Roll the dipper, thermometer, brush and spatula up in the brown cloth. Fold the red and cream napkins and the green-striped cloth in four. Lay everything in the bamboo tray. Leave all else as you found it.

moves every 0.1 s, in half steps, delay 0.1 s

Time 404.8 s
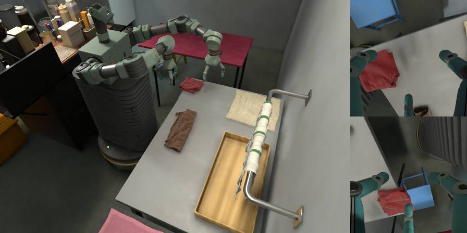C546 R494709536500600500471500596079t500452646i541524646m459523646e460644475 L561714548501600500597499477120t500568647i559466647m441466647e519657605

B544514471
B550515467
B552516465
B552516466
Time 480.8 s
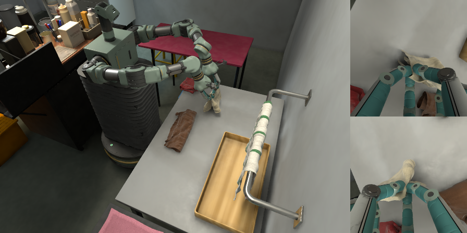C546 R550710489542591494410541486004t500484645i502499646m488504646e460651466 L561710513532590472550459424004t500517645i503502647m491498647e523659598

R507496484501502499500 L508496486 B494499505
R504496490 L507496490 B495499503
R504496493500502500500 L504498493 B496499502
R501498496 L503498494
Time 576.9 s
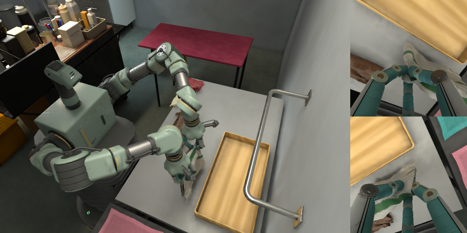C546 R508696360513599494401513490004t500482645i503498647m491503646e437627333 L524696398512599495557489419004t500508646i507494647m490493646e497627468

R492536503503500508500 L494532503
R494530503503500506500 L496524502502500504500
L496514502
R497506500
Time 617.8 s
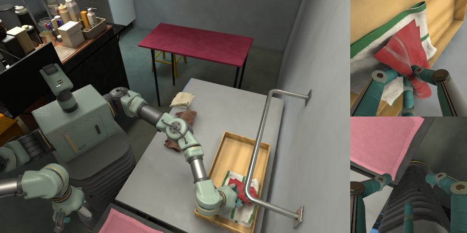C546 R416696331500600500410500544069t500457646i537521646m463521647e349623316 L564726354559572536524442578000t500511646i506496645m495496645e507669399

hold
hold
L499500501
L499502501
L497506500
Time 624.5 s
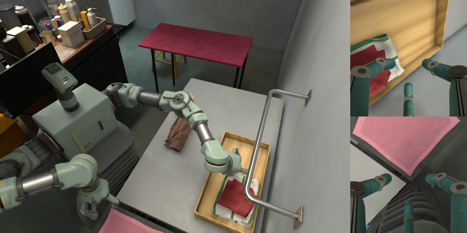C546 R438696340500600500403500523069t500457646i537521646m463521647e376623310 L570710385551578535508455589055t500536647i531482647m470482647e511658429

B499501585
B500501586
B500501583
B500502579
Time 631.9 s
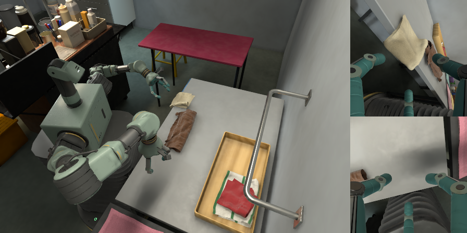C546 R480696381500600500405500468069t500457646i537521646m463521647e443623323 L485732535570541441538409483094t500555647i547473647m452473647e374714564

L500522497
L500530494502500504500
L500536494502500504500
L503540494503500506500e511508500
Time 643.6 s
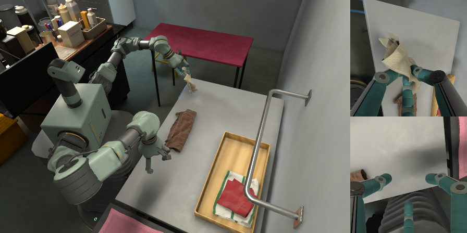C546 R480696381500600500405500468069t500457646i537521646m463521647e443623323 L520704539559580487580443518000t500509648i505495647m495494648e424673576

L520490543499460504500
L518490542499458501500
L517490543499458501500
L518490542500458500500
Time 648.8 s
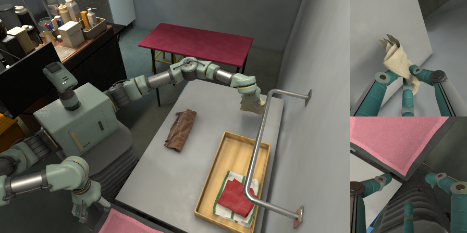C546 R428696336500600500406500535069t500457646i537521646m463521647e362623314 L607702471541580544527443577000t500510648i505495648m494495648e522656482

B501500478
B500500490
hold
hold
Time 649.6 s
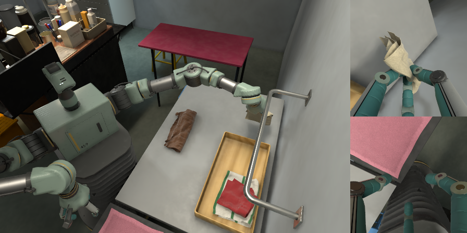C546 R421696334500600500409500541069t500457646i537521646m463521647e354623316 L609702455545580541532443575000t500510648i505495648m495495648e525656473

L496496502
hold
hold
hold
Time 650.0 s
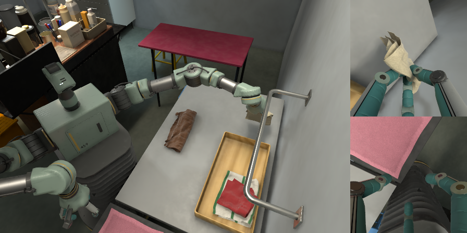C546 R421696333500600500409500541069t500457646i537521646m463521647e354623316 L609702455545580541533443575000t500510648i505495648m495495648e525656473

hold
hold
hold
L496498496
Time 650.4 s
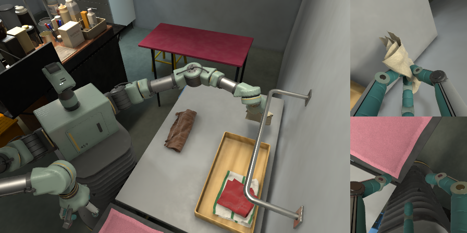C546 R421696333500600500409500541069t500457646i537521646m463521647e354623316 L609702455545580541532443575000t500510648i505495648m495495648e525656473

L493502490
L488508483
L484512476501502499500
L481518468
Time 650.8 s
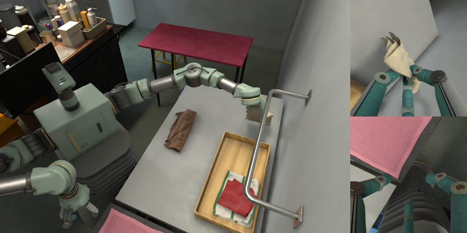C546 R421696333500600500409500541069t500457646i537521646m463521647e354623316 L608702454545580541533443575000t500510648i505495648m495495648e525656472

L478520462503502500500
L476522458503502500500
L476522455
L476522455501502499500
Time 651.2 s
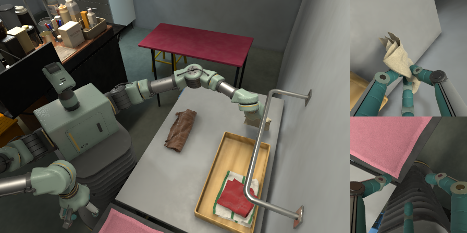C546 R421696333500600500409500541069t500457646i537521646m463521647e354623316 L606706448545579542533442574000t500510648i505495648m495495648e526657471

L476522455501502499500
L475522457503502497500
L475520457
L475520454503500497500
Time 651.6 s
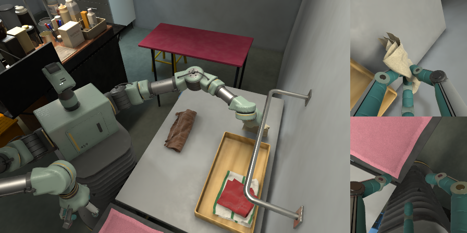C546 R421696333500600500409500541069t500457646i537521646m463521647e354623316 L603710441546578542534441573000t500510648i505495648m495495648e526658468

L475520454503500497500
L476520453503500497500
L476522455501500496500
L476522455501500496500
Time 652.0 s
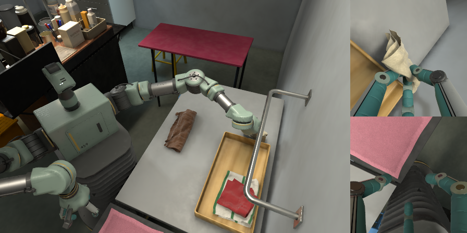C546 R421696333500600500409500541069t500457646i537521646m463521647e354623316 L599714434548577543533439572000t500510648i505495648m495494648e527659463

L476522455501500496500
L475522457503500497500
L475522454503500497500
L476522455503500497500
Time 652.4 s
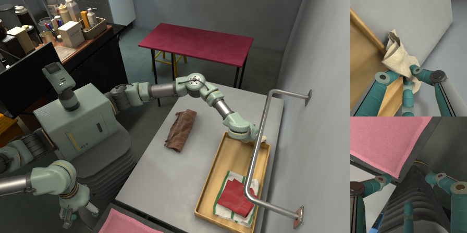C546 R421696333500600500409500541069t500457646i537521646m463521647e354623316 L596718426549575544531438572000t500510648i505495648m495495648e527661458

L475522454503500497500
L476520455501500496500
L475516454
L475516454
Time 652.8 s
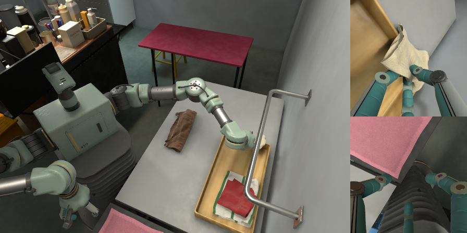C546 R421696333500600500409500541069t500457646i537521646m463521647e354623316 L592722419550574545530436571000t500510648i505495648m495495648e527662452

L473514453499500499500
L473514453499500499500
L473514453
L476512453499500499500
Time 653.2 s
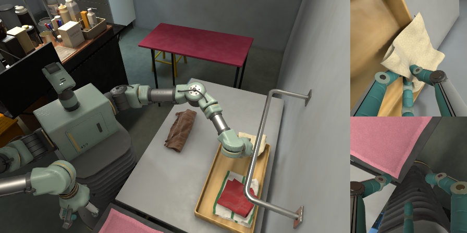C546 R421696333500600500409500541069t500457646i537521646m463521647e354623316 L589725411551573545529436571000t500510648i505495648m495495648e526664446

L476510453496500499500
L476510453
L475510454496500499500
L476508458496500499500
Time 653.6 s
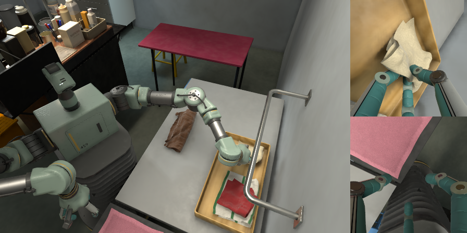C546 R421696333500600500409500541069t500457646i537521646m463521647e354623316 L585727404552574544529437572000t500510648i505495648m495494648e525665440

L479506464
L484504471497500500500
L487502479
L491500486
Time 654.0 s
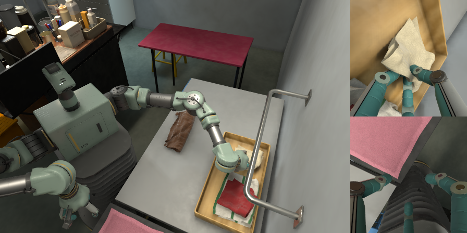C546 R421696333500600500409500541069t500457646i537521646m463521647e354623316 L582729397552574543529438573000t500510648i505495648m495494648e524666435

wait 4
L499498501
Lt500487493i487510491m513510491
L499500501497500500500t500494497i496504496m504505496
L497500503t500504499i506499499m494499499
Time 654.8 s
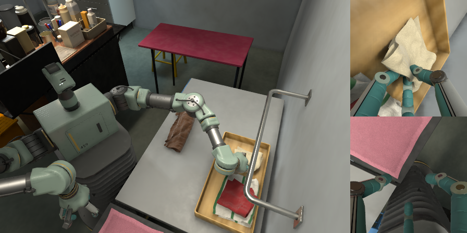C546 R421696333500600500409500541069t500457646i537521646m463521647e354623316 L581730395552574542529438573000t500510648i505495648m494495648e524667433

L497502503t500500498i504500499m497501499
Lt500507498i510497499m490497499
L497500500t500503499i505498500m495498500
L497498500499500501500t500510499i508496500m492495500
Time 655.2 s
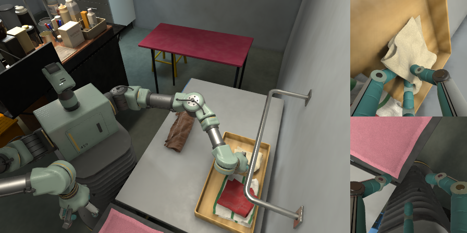C546 R421696333500600500409500541069t500457646i537521646m463521647e354623316 L581730395552575541529439574007t500512646i510494646m490494646e524667434

Lt500504500i504498500m496498500
L497496500496502502500t500507500i506496500m494496500
Lt500504501
L497494500496500502500t500506501i506496501m494496501
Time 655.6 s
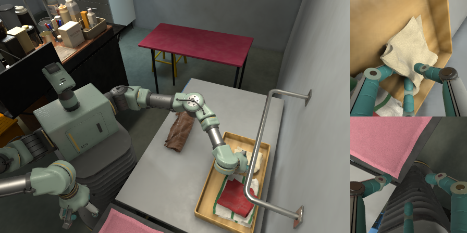C546 R421696333500600500409500541069t500457646i537521646m463521647e354623316 L581731395551576541529440574023t500520646i516491646m484491646e524667434

L497494500496500502500
L497492497496500502500t500506500i506497500m494497500
L496490496496500502500t500503500i503498500m497498500
L488484486492502503500t500505500i504498500m496498500
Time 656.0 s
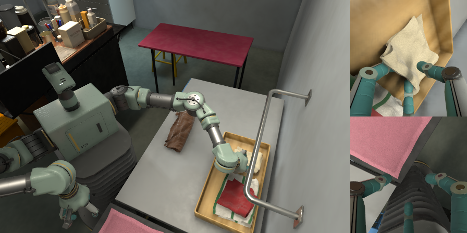C546 R421696333500600500409500541069t500457646i537521646m463521647e354623316 L581730395551577539530442576036t500526647i522487647m478487647e525667435

L484478476487502505500i503498500m497498500
L481470471485502505500t500504500i504498500m496498500
L479464472483500503500
L483462483485500505500t500503500i503498500m497499500
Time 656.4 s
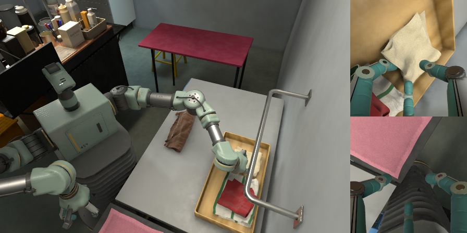C546 R421696333500600500409500541069t500457646i537521646m463521647e354623316 L579728392549580534532447578045t500531647i526485647m474485647e525666436

L484460493486500503500t500503500i503498500m497498500
L489458503489502503500
L487456507492502503500t500503500i503499500m497498500
L486454509492502503500t500502500i502499500m498499500
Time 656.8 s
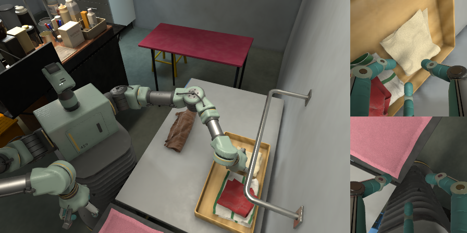C546 R421696333500600500409500541069t500457646i537521646m463521647e354623316 L577722389548583528533454582053t500534647i530483647m471483647e525662439

L483450509492500503500t500503500i502499500m498499500
L482450510492500503500m498499500
L479448510493500502500t500502500i502499500m498499500
L481452512493500502500
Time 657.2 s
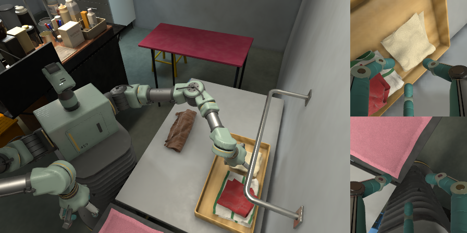C546 R421696333500600500409500541069t500457646i537521646m463521647e354623316 L575715390547585523534458584058t500537647i532482647m468481647e525658444

L482456510493500502500t500501500i502499500m498499500
L485464510
L487470507m499500500
hold
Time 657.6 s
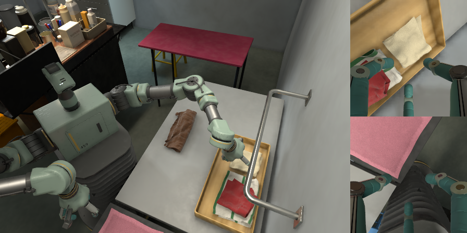C546 R421696333500600500409500541069t500457646i537521646m463521647e354623316 L572708392546587520535462586061t500539647i534481647m466480647e525655448

L494488503
hold
hold
R500498503 L493496502500506503500
R502500504t500499500i501501500m499501500 L490496502502510504500t500502500i501499500m499499500
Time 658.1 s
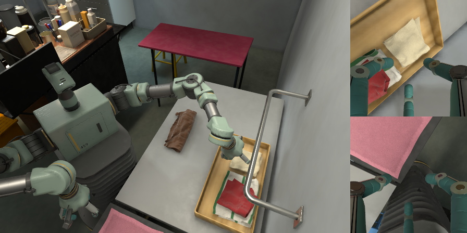C546 R421696333500600500409500541069t500457646i537521646m463521647e354623316 L571706392546587520535462586062t500539647i534481647m466481647e525653449

R506502506 L482494502503518508500
R509506508500498500500t500498500i502501500m498501500 L477494503504524510500t500502500i502499500m498499500
R513508510 L469494504507532513500
R517508511t500498500i502501500m498501500 L465494505509538514500t500503500i502499500m498499500
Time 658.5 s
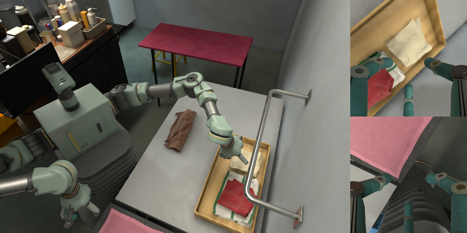C546 R421697334500600500409500541071t500457646i538522646m462522647e355623316 L569706392544588517543462582064t500540647i535480647m465480647e525653450

R519510512 L461494507512540517500t500502500i502499500m498499500
R519510512500498500500t500498500i502501500m498501500 L458494507510542518500t500503500i503498500m498498500
R519510512 L458494507510542518500i502499500m498499500
R519510512t500498500m498501500 L459494505510544518500t500503500i502499500m498499500
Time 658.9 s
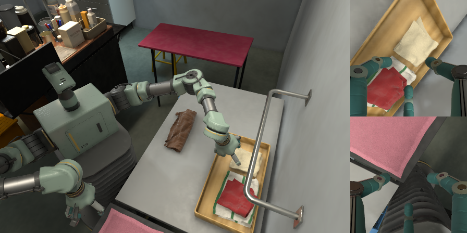C546 R425699336499600500409500540075t500455646i539523646m461523647e359623316 L564706393540591513562463569069t500543647i537479647m463479647e525652454

R519510512500498500500 L459494505510544518500t500502500m498499500
R519510512t500498500i502501500m498501500 L456496505512544519500t500502500i502499500m497499500
R519510512501498499500 L458496507510542518500i502499500m498499500
R519510512t500498500m498501500 L458494507510542518500t500503500i503498500m497498500
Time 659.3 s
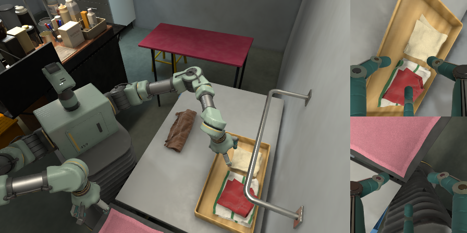C546 R428701337499600500408499539078t500453646i540523646m459524646e364624316 L557705394533594510580467549073t500545647i538478647m461478647e525650457

R519510512500498497500 L458494507510542518500
R519510512499498499500t500498500i502501500m498501500 L458496507510544518500t500503500i503498500m498498500
R519510512 L456496505510544518500
R519510512500498500500t500498500i502501500 L456496508510544518500t500502500i502499500m498499500
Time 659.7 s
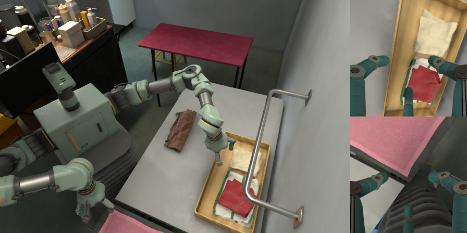C546 R431703339500600500408500538081t500451646i542524646m458525646e368624316 L551705394526596508592473527079t500548647i541476647m459476647e524649459

R519510512 L456496508512542519500
R517510511500496500500t500498500i502501500m498501500 L456496508510542518500t500502500i502499500m497499500
R517510511 L456498508510544515500t500502500m498499500
R517510511t500498500i502501500m498501500 L455498507507546513500t500502500i502499500m498499500
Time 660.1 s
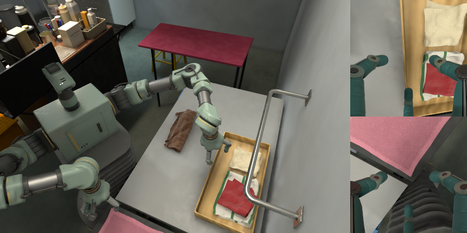C546 R435705341500600500407500537085t500449646i543525646m457525646e372625316 L544705396518598509598482503083t500550647i543475647m457475647e524648460

R519510512 L455498510504546510500t500502500
R519510512501498499500t500498500i502501500m498501500 L455500510502546510500t500502500i502499500m498499500
R519510512 L455502510500546508500t500502500i502499500
R519510512t500498500i502501500m498501500 L455504510500548508500t500502500i502499500m498499500
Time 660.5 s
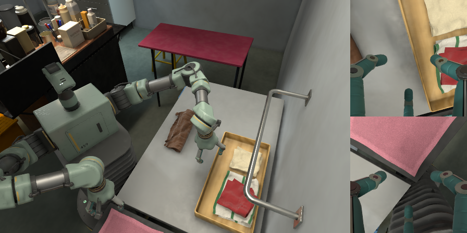C546 R438707343500600500407500536089t500448646i545526646m455526646e377626316 L537705397514599508597488477087t500552647i544474647m455474647e524648462

R519510512500498500500 L454504508500548506500i502499500
R519510512t500498500i502501500m498501500 L455506510500548506500t500502500i502499500m498499500
R519510512500498500500 L454508511500548506500e499500513
R519510512t500498500i502501500m498501500 L454508511500548508500t500502500i502499500m498499500
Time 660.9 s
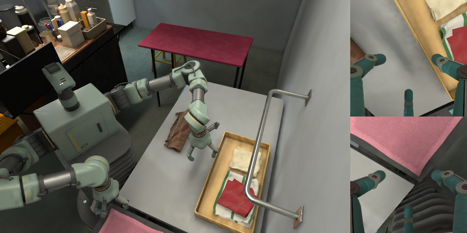C546 R441708345500600500406500535092t500446646i547527646m453527647e381627317 L530706398512599505588492452091t500554647i547473647m454473647e524648466

R517510511500498500500 L454510511500548508500m498499500
R517510511t500498500i502501500m498501500 L452510510500546508500t500502500i502499500m498499500
R517510511500498500500 L454512511500546506500
R519510512t500498500i502501500m498501500 L454514511500546506500t500502500i502499500m498499500
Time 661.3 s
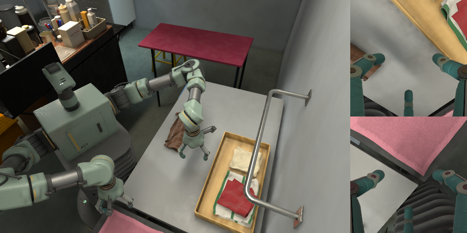C546 R445710347500600500406500534096t500444646i548528646m451528647e385628318 L523708400509600502572495431095t500556647i548472647m452472647e524649469

R519510512501498499500 L454514511500548506500
R519510512t500498500i502501500m498501500 L454514511500548508500t500502500i502499500m498499500
R517510511500496497500 L452514513500548508500
R517510511 L452516513500546508500t500502500i502499500m498499500
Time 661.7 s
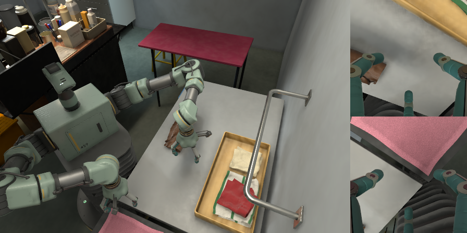C546 R448712349500600500406500533100t500442646i550529646m450529647e389630318 L516711401506600501552498415099t500558647i550471647m450471647e524650470

R517510511t500499500 L456514511500542506500
R513508510 L462512508500536506500
R510504507 L469508506500530506500
R506502506 L476506505500522503500
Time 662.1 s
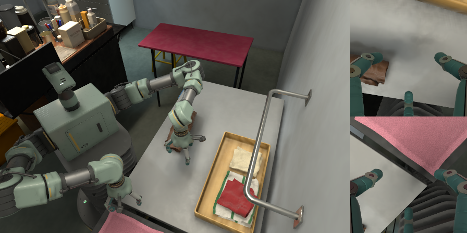C546 R451714350500600500405500532102t500441646i551529646m449529647e392631319 L509714403502600500530499405103t500559647i551471647m449470647e524652471

L485504505
R500500503 L492500503500506500500
hold
hold
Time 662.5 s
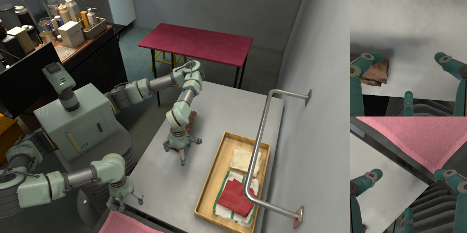C546 R452715351500600500405500532102t500440646i551529646m449529647e394631320 L506715404500600500520500402103t500559647i551471647m449470647e525652471

hold
B500501501
L497498500 B499506508
B496516523
